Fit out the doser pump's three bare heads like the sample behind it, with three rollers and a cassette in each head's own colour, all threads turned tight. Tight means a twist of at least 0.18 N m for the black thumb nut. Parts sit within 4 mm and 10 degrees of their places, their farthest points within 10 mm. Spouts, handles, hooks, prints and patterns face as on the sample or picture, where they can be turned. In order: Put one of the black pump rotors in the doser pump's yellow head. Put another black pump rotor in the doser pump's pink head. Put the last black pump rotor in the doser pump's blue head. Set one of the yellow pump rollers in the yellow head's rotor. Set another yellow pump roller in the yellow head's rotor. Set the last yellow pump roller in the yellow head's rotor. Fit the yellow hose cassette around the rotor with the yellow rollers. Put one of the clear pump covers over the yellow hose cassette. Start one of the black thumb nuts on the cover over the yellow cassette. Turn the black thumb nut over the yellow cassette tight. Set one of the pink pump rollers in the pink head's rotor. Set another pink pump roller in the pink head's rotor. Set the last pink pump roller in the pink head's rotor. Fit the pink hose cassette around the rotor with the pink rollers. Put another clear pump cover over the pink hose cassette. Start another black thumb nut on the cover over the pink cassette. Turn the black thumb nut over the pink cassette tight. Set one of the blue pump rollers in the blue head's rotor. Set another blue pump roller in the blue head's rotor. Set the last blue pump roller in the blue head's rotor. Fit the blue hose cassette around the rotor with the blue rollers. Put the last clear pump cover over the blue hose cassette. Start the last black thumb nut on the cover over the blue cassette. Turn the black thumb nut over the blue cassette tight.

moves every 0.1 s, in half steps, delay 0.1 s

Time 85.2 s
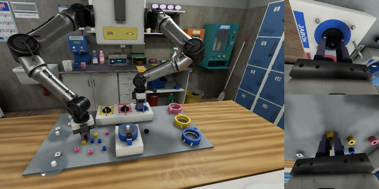C525 R431623378500600500587500550015e375520397 L498610433500600500517500401030e567521426

R502472502500498500500 L500468500
R508450512500494500500 L507450495500502500500
R519434530500490500500 L518438491500504500500
R530426548500486500500 L540442481500508500500
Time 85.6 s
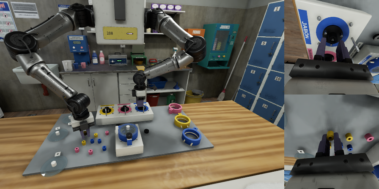C525 R431616379500600500585500552015e372515396 L499602432500600500516500401030e571515425

R536428561500482500500e494464489 L565456469500512500500e560444517
R540436570500478500500 L587476457500516500500e572452538
R545442575500476500500 L596494453500518500500e571460546
R546448580502476500500 L598508453500520500500e565478555
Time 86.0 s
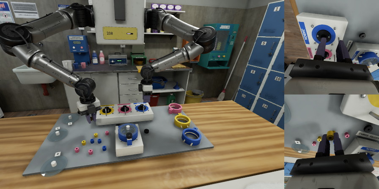C525 R439602392500600499577500564015e372509394 L513595425500600500507500400030e584505431

R546454582502474500500 L598516453500520500500e556482551
R546468580502474500500 L598520453500520500500e546490549
R547486578500476500500 L596524451500518500500e537494543
R539510566500480500500 L596532454500518500500e526496533
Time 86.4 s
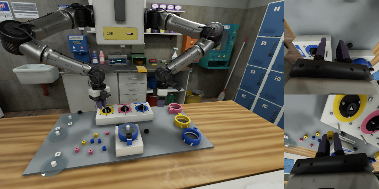C525 R450593411500600500563500578015e380510391 L536599414500600500491500400030e594502441

R526534545500486500500 L593536456500518500500e516498521
R514544523500492500500 L588540455500518500500e512516525
R504540509 L583546456498518500500e507522520
R499528504 L567548469498514498500e497522506
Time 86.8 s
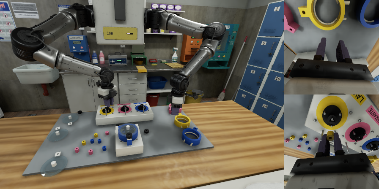C525 R454601417500600500557500582015e386516392 L554607405499600500479500402030e597504446

L540544481500508498500
L516532491500504500500
hold
hold
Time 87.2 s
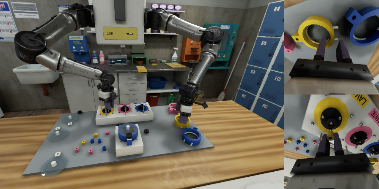C525 R453602417500600500557500582015e386517392 L560614402500600500475500403030e595508445

hold
L500500498
hold
hold
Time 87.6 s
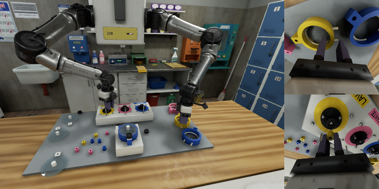C525 R454602417500600500557500582015e386517392 L560614402500600500475500403030e595508445

R500504500
R500510500
R500514500
R500516500
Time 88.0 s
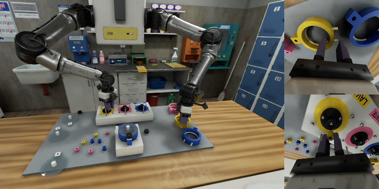C525 R454604417500600500557500582015e386518393 L560614402500600500475500403030e595508445

R500516500
R500518500
R500520500
R500520500
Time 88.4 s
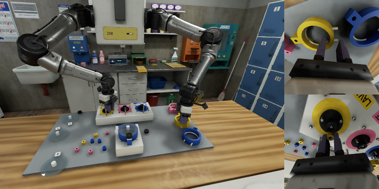C525 R454608417500600500557500582015e387521394 L560614402500600500475500403030e595508445

R500514500
hold
hold
R500502500500500500510
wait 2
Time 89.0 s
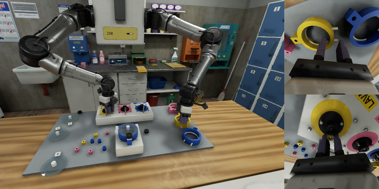C525 R454609417500600500557500582015e387522394 L560614402500600500475500403030e595508445

hold
hold
hold
R500496498
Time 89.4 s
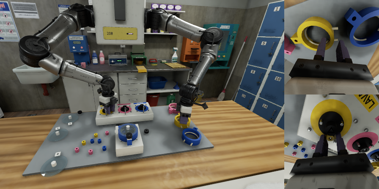C525 R454609417500600500557500582025e387522394 L560614402500600500475500403030e595508445

R500478500
R500456498
R499440496e491460484
R496436489500498500506
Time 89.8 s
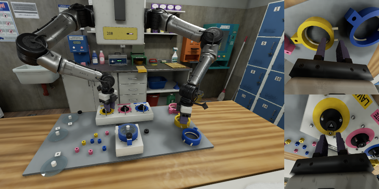C525 R453602417500600500557500582025e386517392 L560614402500600500475500403030e595508445

R486452465500496500500
R475474438500496500500
R463498414500494500500
R461516403500492500500
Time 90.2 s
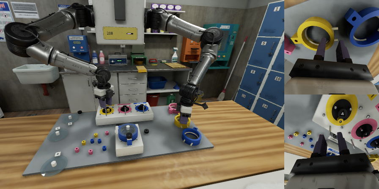C525 R449595406500600500554500584031e379508391 L560614402500600500475500403030e595508445

R459536403500494500500e482484501
R462552410500494500500
R469572425500494500500
R478584445
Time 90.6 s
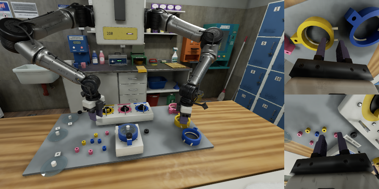C525 R441606387500600500550500586031e377508391 L560614402500600500475500403030e595508445

R487576469500498500500
R494556487
R498530498
hold
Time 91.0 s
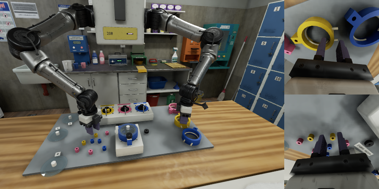C525 R439618383500600501550499587031e381516393 L560614402500600500475500403030e595508445

hold
hold
R502508500
R502518500
R502526500
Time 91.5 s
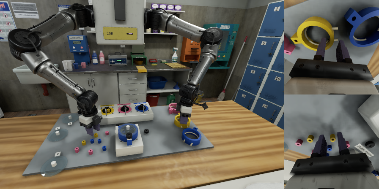C525 R440620383500600500550500587031e381517393 L560614402500600500475500403030e595508445

R500528500e514512503
R500518500
hold
hold
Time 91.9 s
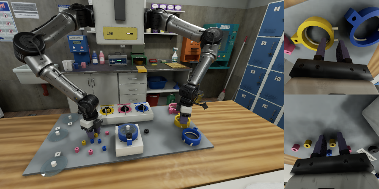C525 R440623383500600500550500587031e383519394 L560614402500600500475500403030e595508445

R500500500500500500469
R500500500
hold
hold
hold
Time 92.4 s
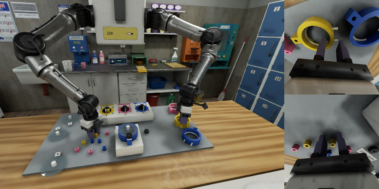C525 R440623383500600500550500587016e383519394 L560614402500600500475500403030e595508445

hold
hold
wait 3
R500480500
R499460504500498502500
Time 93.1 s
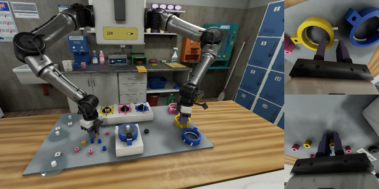C525 R440622383500600500550500587015e383518394 L560614402500600500475500403030e595508445

R499448516500492500500
R499446536500486500500
R499444561500478500500 L500500502
R499444581500470500500
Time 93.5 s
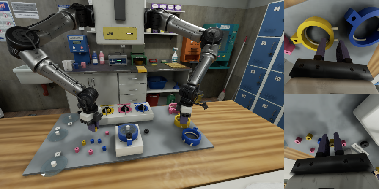C525 R439612388500600500543500590015e377511392 L560614402500600500475500403030e595508445

R499450593500466500500e470490507
R498454597500464500500e476500510
R499462595502464500500
R498470591502464500500
